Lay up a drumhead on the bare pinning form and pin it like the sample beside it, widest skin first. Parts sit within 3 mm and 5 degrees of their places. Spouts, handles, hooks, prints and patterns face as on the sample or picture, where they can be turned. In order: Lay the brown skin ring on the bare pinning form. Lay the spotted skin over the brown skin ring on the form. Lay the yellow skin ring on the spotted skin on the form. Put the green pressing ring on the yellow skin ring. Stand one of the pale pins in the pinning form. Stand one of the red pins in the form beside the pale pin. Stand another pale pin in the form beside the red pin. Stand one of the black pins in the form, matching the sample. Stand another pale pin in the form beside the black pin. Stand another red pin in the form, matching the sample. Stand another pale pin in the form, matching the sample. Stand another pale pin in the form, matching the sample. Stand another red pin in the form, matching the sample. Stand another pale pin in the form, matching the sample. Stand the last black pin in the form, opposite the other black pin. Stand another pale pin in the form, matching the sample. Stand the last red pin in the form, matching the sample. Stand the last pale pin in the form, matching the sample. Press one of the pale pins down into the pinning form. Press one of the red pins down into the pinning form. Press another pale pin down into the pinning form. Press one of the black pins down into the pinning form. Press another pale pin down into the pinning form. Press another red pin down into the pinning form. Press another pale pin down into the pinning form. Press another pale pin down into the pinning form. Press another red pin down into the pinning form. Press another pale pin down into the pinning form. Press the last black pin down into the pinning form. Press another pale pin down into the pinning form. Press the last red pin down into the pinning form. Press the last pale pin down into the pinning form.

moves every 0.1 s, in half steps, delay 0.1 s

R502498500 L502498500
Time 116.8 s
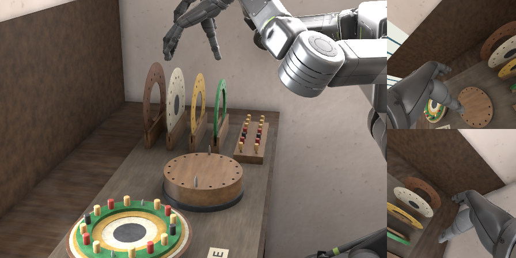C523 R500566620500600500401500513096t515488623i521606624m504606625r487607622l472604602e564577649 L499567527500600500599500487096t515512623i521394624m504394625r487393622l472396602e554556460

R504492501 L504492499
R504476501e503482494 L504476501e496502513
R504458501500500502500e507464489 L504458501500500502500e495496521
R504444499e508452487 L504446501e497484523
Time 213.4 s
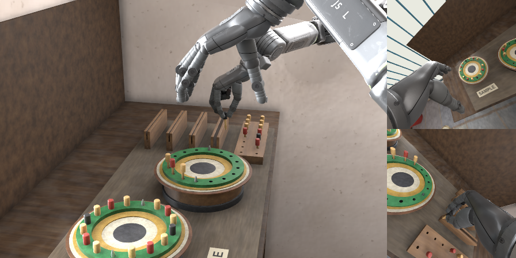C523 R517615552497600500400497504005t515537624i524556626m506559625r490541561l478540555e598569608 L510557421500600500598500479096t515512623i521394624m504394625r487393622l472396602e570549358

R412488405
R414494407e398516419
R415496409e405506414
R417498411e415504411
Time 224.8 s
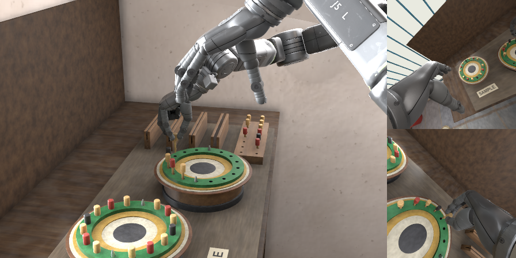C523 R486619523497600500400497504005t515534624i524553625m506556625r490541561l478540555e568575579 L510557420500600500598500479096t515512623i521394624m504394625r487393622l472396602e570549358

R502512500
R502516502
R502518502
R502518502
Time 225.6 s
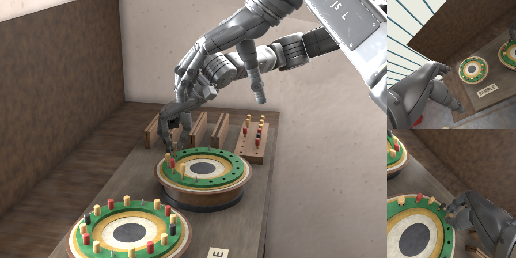C523 R486624523497600500400497504005t516534624i524553626m506556625r490541561l478540555e569578578 L510557420500600500598500479096t515512623i521394624m504394625r487393622l472396602e570549358

hold
hold
R502506502t500502499i500499499m500498499
R502510502t500500499i501500500m500499500
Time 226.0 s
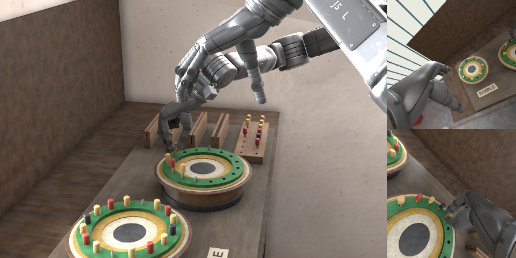C523 R486625523497600500400497504005t516534624i524553626m506556625r490541561l478540555e569578578 L510557420500600500598500479096t515512623i521394624m504394625r487393622l472396602e570549358

R502504502t500499500i500501500m500501500
R502492502t500499500i500502500m500502500e496490503
R502476502t500498500i500503500m500503500
R504464501t500497500i500503500m500503500
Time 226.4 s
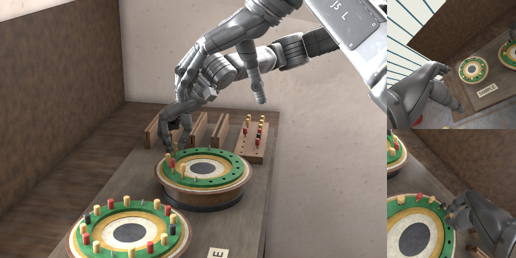C523 R486624523497600500400497504009t516532624i524555626m506557625r490541561l478540555e569577579 L510557420500600500598500479096t515512623i521394624m504394625r487393622l472396602e570549358

R515458508t500492500i499512500m500509500r500500502l500500502
R531462518t500492500i499514500m500510500r500499503l501499502
R554474537t500496500i500510499m500508500l500499504
R576488550r500499503
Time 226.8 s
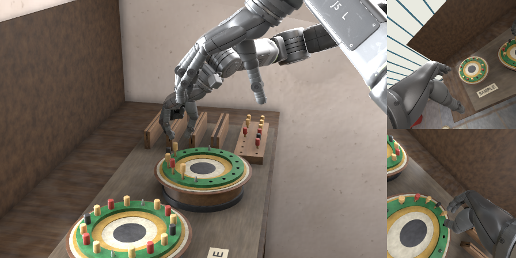C523 R492617527497600501400497504028t515524624i523568626m506567625r490540563l479539557e572575585 L510557420500600500598500479096t515512623i521394624m504394625r487393622l472396602e570549358

R593504560l500500502
R600514565r500500502e583496575
R606522568l501500501e593490576
R608526568e603486573
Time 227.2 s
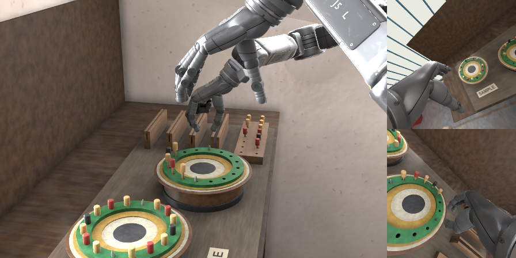C523 R512619540496600500400496504028t516525624i524568625m506568625r490540565l479539559e589574601 L510557420500600500598500479096t515512623i521394624m504394625r487393622l472396602e570549358

R608528566e608480566
R606526568
R600526563
R591530556
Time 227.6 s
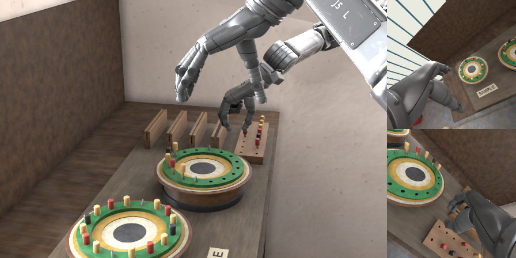C523 R534625554497600500400497504028t515525624i524568625m506568625r490540566l479539560e611569613 L510557421500600500598500479096t515512623i521394624m504394625r487393622l472396602e570549358

R571534543
R549536534
R529530520
R518522512
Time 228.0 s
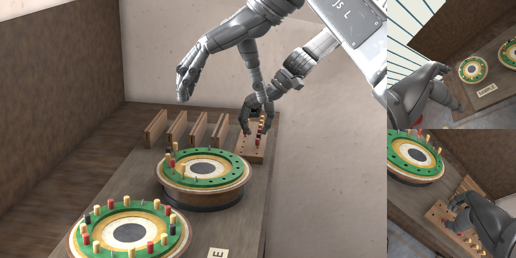C523 R545632561497600500400497504028t515525624i524568625m506568625r490540566l479539560e623564617 L511557421500600500598500479096t515512623i521394624m504394625r487393622l472396602e570549358

R509512505
hold
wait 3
R498498500
R496498499
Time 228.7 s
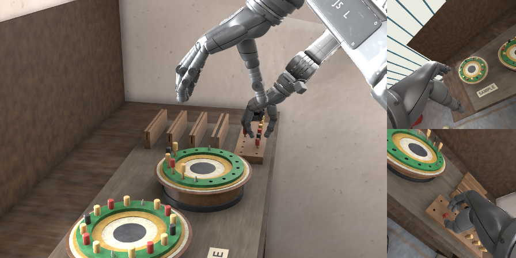C523 R546634562497600500400497504028t515525624i524568625m506568625r490540566l479539560e624564617 L510557421500600500598500479096t515512623i521394624m504394625r487393622l472396602e570549358

hold
R498500500
hold
hold
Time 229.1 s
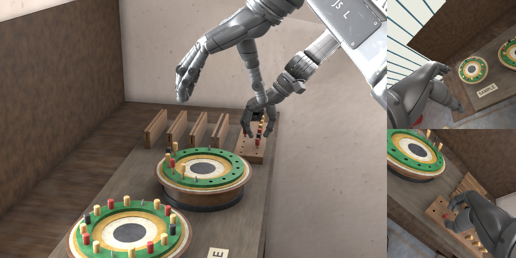C523 R546634562497600500400497504028t515525624i524568625m506568625r490540566l479539560e624564617 L510557421500600500598500479096t515512623i521394624m504394625r487393622l472396602e570549358

hold
R500514500t500505500i500496500m500495500
R500526500
R502526500i500496500m500494500
R502516500t499504500i500496500m500494500
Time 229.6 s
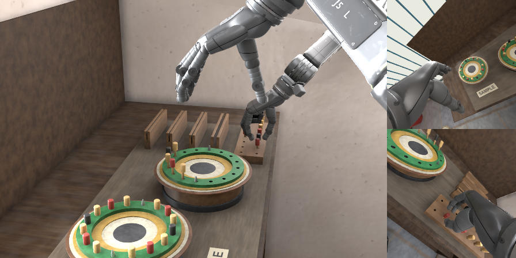C523 R546637562497600500400497504020t516529624i524565625m506564626r490540566l479539560e623566616 L510557421500600500598500479096t515512623i521394624m504394625r487393622l472396602e570549358

R500506500t499503500i500496500m500494500
Rt500504500i500496500m500494500
Rt500504500i500495500m500494500
Rt500504500i500495500m500494500
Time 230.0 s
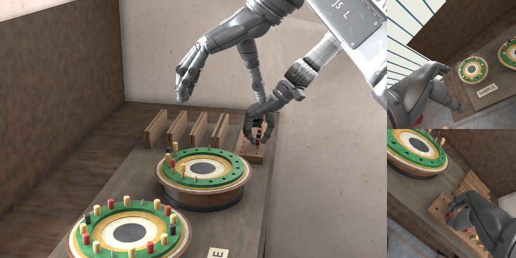C523 R546639561497600500400497504010t515533624i524560625m507557626r490540566l479539560e623566616 L510557421500600500598500479096t515512623i521394624m504394625r487393622l472396602e570549358

Rt500502500i500495500m500496499
Rt500499500i500495500m500500499
Ri500495500
Rt500503499i499499500m500498499
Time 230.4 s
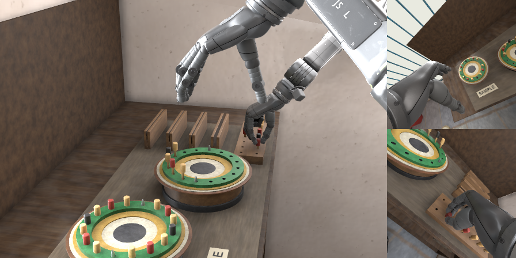C523 R546639561497600500400497504007t515533625i524555626m507555626r490540566l479539560e623566616 L510557421500600500598500479096t515512623i521394624m504394625r487393622l472396602e570549358

R500488500t501508498i499499499m499496499r500500499l500500499
R500474500i499500499r500500497l500500498
R500456500l500500497
R496442499t500505499i499498499m500497499r500500497
